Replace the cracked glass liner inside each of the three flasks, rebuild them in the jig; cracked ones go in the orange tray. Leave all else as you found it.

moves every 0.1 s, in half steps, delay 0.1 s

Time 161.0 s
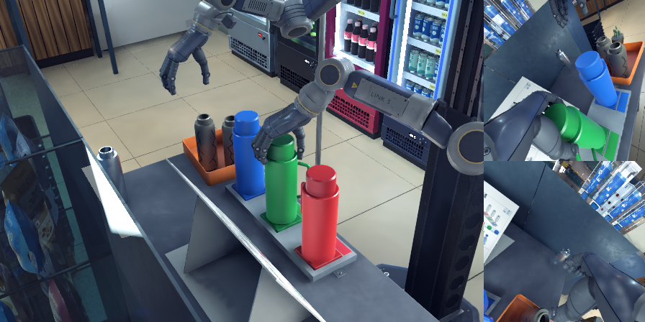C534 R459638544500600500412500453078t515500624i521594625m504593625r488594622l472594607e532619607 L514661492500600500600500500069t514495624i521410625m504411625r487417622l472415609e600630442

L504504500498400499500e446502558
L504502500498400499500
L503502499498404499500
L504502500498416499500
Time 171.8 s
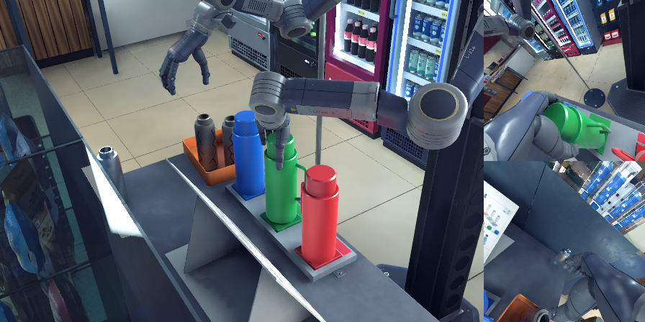C534 R459638544500600500412500453078t515500624i521594625m504593625r488594622l472594607e532619607 L514660492500600499499499400069t514495625i522411625m504412625r487417622l473419611e578609438

L504500500500400500500
L504500500500404500500
L504500500500406500500
L504500500500406500500
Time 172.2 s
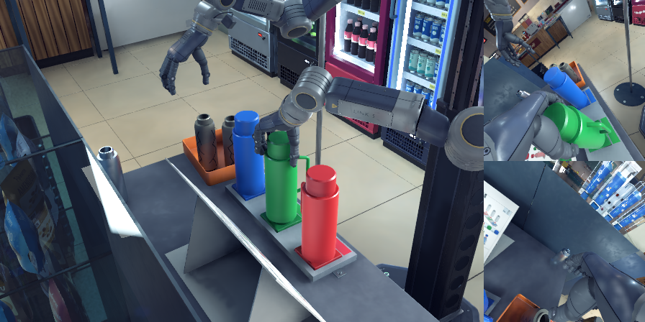C534 R459638544500600500412500453078t515500624i521594625m504593625r488594622l472594607e532619607 L514660492500600500567500426069t514495625i522411625m503412625r487417622l473419611e594618431

L504500502499404502500
L504500502497402501500e500538545
L502500501498400499500
L503500499498396499500
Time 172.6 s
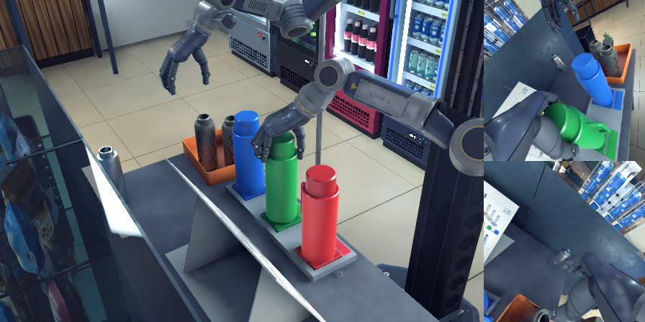C534 R459638544500600500412500453078t515500624i521594625m504593625r488594622l472594607e532619607 L514660492500600500600500490069t514495625i522411625m503412625r487417622l473419611e599627437

L503500499498396499500e449510566
L503500499497396501500
L504498500497406501500
L504498500498420499500e444484557
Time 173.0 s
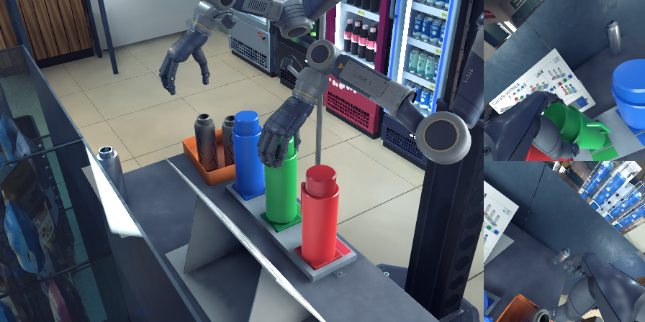C534 R459638544500600500412500453078t515500624i521594625m504593625r488594622l472594607e532619607 L514660492500600501577500563069t515495625i522411625m503412625r487417622l473419611e589630452

L504496500498438499500
L504494500498454499500t503476499i498515500m501508500l499497498
L503492499500464500500
L503492499500472500500
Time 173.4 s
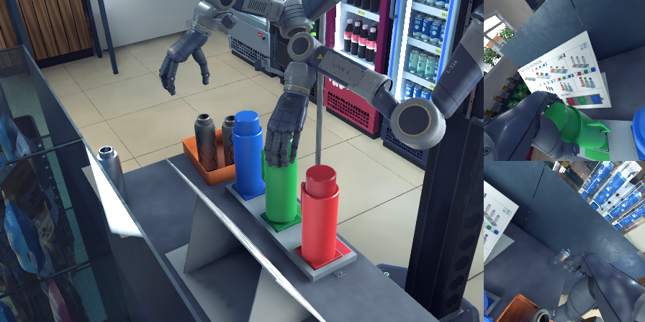C534 R458638544500600500412500453078t515500624i521594625m504593625r488594622l472594607e532619607 L514659492500600500543500590069t516495625i522411625m503412625r487417622l473419611e580627462

L503494499500484500500
L504498500500494500500
hold
Lt500476498l499496498
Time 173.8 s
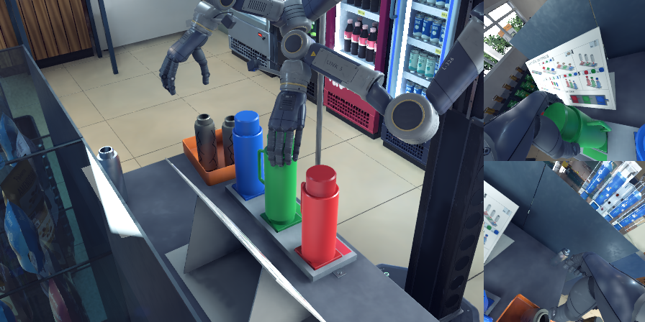C534 R459638544500600500412500453078t515500624i521594625m504593625r488594622l472594607e532619607 L514658492500600500533500594069t517495625i521411625m503412625r487417622l473419611e578626465

L503498499
L503494499500504500500
L503486499499508502500
L503472499499514502500
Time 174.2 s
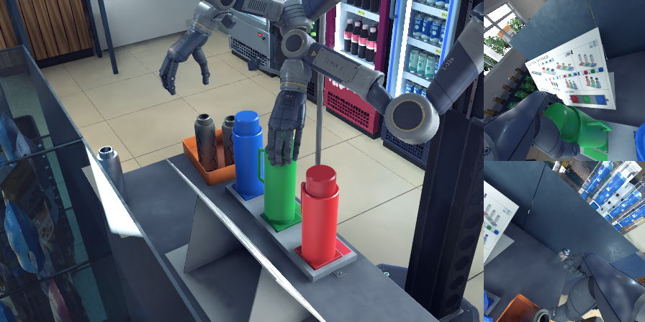C534 R459638544500600500412500453078t515500624i521594625m504593625r488594622l472594607e532619607 L514658492500600500535500594069t516495625i521411625m503412625r487417622l473419611e578626465

L504460497500522500500
L504448497500528500500t499477498m502509499l499497498
L503440499500532500500e490480470
L503438499500534500500
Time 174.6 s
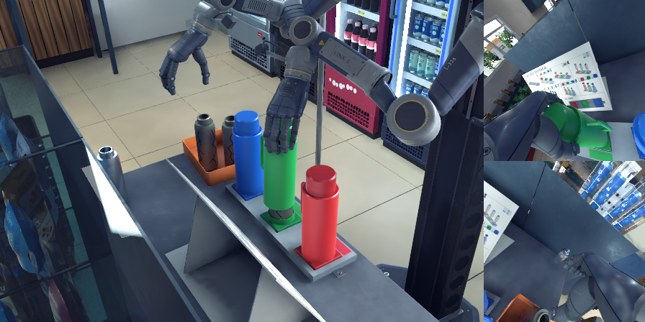C534 R459638544500600500412500453078t515500624i521594625m504593625r488594622l472594607e532619607 L514648492500600500551500586069t515495625i521411625m504412625r487417622l473419611e578625462

L503438499500534500500
L504440500500534500500
L503438499502534501500
L503438499502534501500
